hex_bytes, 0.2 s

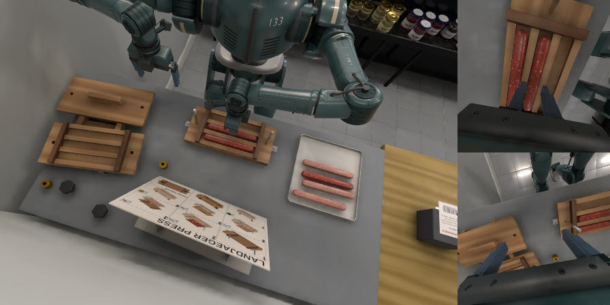R -188 631 493, 1 100 0, 96 -1 -28, 110. L 59 753 384, 0 100 -1, 28 1 96, 30. Base. Camera 835, 5 93 36, 100 -6 0

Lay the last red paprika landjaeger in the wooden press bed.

8008008008008008000006877B2698800800800B92800800800
